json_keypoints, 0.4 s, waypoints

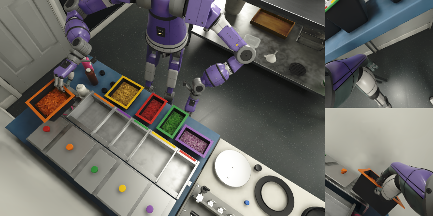R 552 -322 1086, 55 -11 -83, 81 -17 56, 0, tips 17 43 121, 22 56 124, 6 52 124, -10 43 56. L 273 279 750, -25 0 -97, -97 1 25, 96, tips 15 12 123, 21 -106 124, 4 -106 125, -13 -107 122. Base. Camera 882 268 1894, -43 -12 -89, -32 95 3
{"right": {"points": [485.6, -308.8, 1185.2, 543.8, -320.8, 1080.5, 559.9, -324.2, 1091.7], "thumb": [17.0, 42.9, 120.9], "index": [22.3, 55.7, 123.7], "middle": [5.7, 51.9, 124.2], "ring": [-10.4, 43.0, 56.0]}, "left": {"points": [302.8, 278.8, 866.4, 216.9, 279.0, 764.4, 329.3, 278.3, 735.7], "thumb": [15.1, 12.0, 123.1], "index": [21.1, -105.7, 124.2], "middle": [4.0, -106.2, 125.3], "ring": [-12.5, -106.9, 121.5]}, "base": [0.0, 0.0, 0.000]}

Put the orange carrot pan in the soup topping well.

{"right": {"points": [435.0, -207.8, 1170.3, 494.9, -217.2, 1066.2, 511.1, -219.8, 1077.7], "thumb": [21.0, 84.9, 89.9], "index": [18.5, 29.4, 108.5], "middle": [3.6, 25.2, 104.0], "ring": [-10.3, 43.0, 56.0]}, "left": {"points": [302.8, 279.0, 866.6, 217.0, 279.2, 764.6, 329.4, 278.5, 736.0]}, "base": [-0.1, 0.1, 0.000]}
